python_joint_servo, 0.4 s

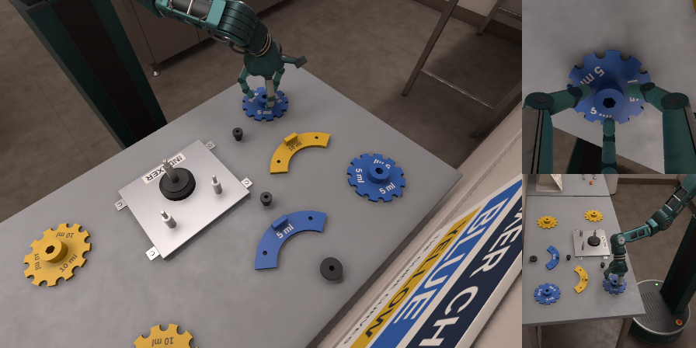R joints -10 29 58 39 -78 99, 532 149 34, 0 0 -100, -9 -100 0, 58, tips 0 -37 152, 32 19 153, -32 19 152. Torso joints 825. Base. Camera 910 -304 575, -35 39 -85, 78 63 -3
arm.servo_j([-0.175, 0.501, 1.006, 0.687, -1.355, 1.733])
arm.gripper.move(0.058)
arm.move_thumb(0.000, -0.037, 0.152)
arm.move_index(0.032, 0.019, 0.153)
arm.move_middle(-0.032, 0.019, 0.152)
torso.move(0.825)
base.move(0.000, 0.000, 0.000)

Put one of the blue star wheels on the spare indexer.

arm.servo_j([-0.175, 0.504, 0.977, 0.692, -1.333, 1.714])
arm.gripper.move(0.054)
arm.move_thumb(0.000, -0.035, 0.152)
arm.move_index(0.029, 0.017, 0.153)
arm.move_middle(-0.030, 0.018, 0.152)
